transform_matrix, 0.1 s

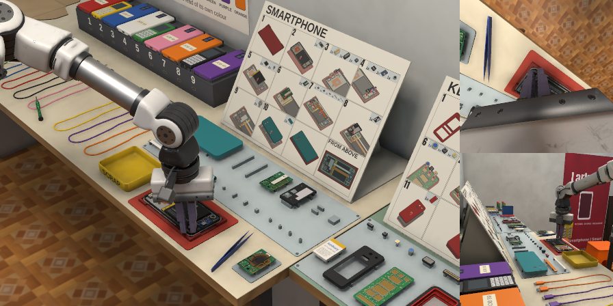R 628 -151 24, 0 -2 -100, -55 83 -2, 7. Camera -232 -897 949, 67 49 -56, 57 -82 -5
matrix: -0.835 -0.551 0.004 0.628 -0.551 0.834 -0.022 -0.151 0.009 -0.021 -1.000 0.024; gripper: 0.007

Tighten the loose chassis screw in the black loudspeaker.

matrix: -0.641 -0.767 0.011 0.629 -0.767 0.641 -0.019 -0.153 0.007 -0.020 -1.000 0.023; gripper: 0.009
